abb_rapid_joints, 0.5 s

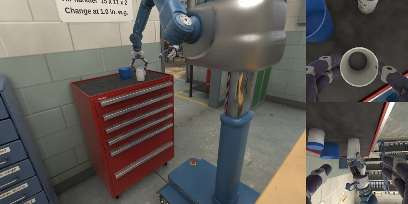R joints 133 17 99 58 -60 127, 562 -113 1108, 8 86 -51, -100 7 -3, 90, tips 0 -54 146, 12 53 147, -12 53 147. L joints 140 -14 103 50 -24 23, 599 112 1048, 28 -19 -94, -56 -83 0, 57, tips 0 42 145, 12 -33 146, -12 -32 146. Torso joints 831. Camera -420 771 1280, 74 -55 -39, -62 -78 -6
T_ROB_R: MoveAbsJ [133.2,16.9,98.8,58.5,-59.7,127.4], vmax, fine, tool0;
T_ROB_R: g_MoveTo 89.8;
T_ROB_R: Set_thumb [0.0,-54.1,145.5];
T_ROB_R: Set_index [11.5,52.8,146.6];
T_ROB_R: Set_middle [-11.5,52.8,146.7];
T_ROB_L: MoveAbsJ [140.2,-14.3,103.3,50.0,-24.1,22.7], vmax, fine, tool0;
T_ROB_L: g_MoveTo 57.0;
T_ROB_L: Set_thumb [0.0,41.6,145.4];
T_ROB_L: Set_index [11.5,-32.8,146.5];
T_ROB_L: Set_middle [-11.5,-32.3,146.3];
Set_torso [831.0];

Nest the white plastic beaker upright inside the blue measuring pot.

T_ROB_R: MoveAbsJ [133.4,17.0,99.0,58.5,-59.7,127.3], vmax, fine, tool0;
T_ROB_R: g_MoveTo 90.4;
T_ROB_R: Set_thumb [0.0,-54.3,145.5];
T_ROB_R: Set_index [11.5,53.2,146.2];
T_ROB_R: Set_middle [-11.5,53.4,146.3];
T_ROB_L: MoveAbsJ [146.7,-14.4,102.9,42.0,-29.0,34.4], vmax, fine, tool0;
T_ROB_L: g_MoveTo 42.0;
T_ROB_L: Set_thumb [0.0,31.7,144.4];
T_ROB_L: Set_index [11.5,-25.2,145.4];
T_ROB_L: Set_middle [-11.5,-25.8,145.3];
